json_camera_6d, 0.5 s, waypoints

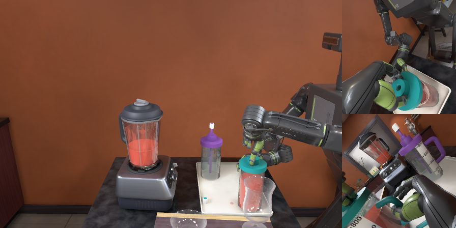R 304 227 1129, -52 43 -74, -85 -16 50, 20, tips 15 29 124, 24 64 125, 6 65 126, -10 40 66, -21 39 59. L 301 163 1018, -8 92 38, -46 30 -83, 36, tips 14 -21 124, 23 -71 126, 6 -72 125, -10 -43 56, -22 -42 51. Base. Camera 1604, -1 -95 -31
{"right": {"position": [0.304, 0.227, 1.129], "rotation": [-0.097, -0.887, -0.451, -0.847, -0.164, 0.505], "gripper": 0.020, "thumb": [0.015, 0.029, 0.124], "index": [0.024, 0.064, 0.125], "middle": [0.006, 0.065, 0.126], "ring": [-0.010, 0.040, 0.066], "little": [-0.021, 0.039, 0.059]}, "left": {"position": [0.301, 0.163, 1.018], "rotation": [0.885, 0.239, -0.400, -0.459, 0.303, -0.835], "gripper": 0.036, "thumb": [0.014, -0.021, 0.124], "index": [0.023, -0.071, 0.126], "middle": [0.006, -0.072, 0.125], "ring": [-0.010, -0.043, 0.056], "little": [-0.022, -0.042, 0.051]}, "base": [0.000, 0.000, 0.000]}

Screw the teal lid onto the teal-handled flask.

{"right": {"position": [0.303, 0.228, 1.130], "rotation": [-0.097, -0.887, -0.451, -0.848, -0.164, 0.504], "gripper": 0.017, "thumb": [0.015, 0.031, 0.124], "index": [0.024, 0.064, 0.126], "middle": [0.006, 0.065, 0.125], "ring": [-0.010, 0.041, 0.067], "little": [-0.022, 0.039, 0.059]}, "left": {"position": [0.301, 0.164, 1.019], "rotation": [0.886, 0.236, -0.400, -0.458, 0.304, -0.835], "gripper": 0.065, "thumb": [0.015, -0.003, 0.125], "index": [0.023, -0.091, 0.125], "middle": [0.006, -0.091, 0.125], "ring": [-0.010, -0.042, 0.059], "little": [-0.021, -0.040, 0.053]}, "base": [0.000, 0.000, 0.001]}
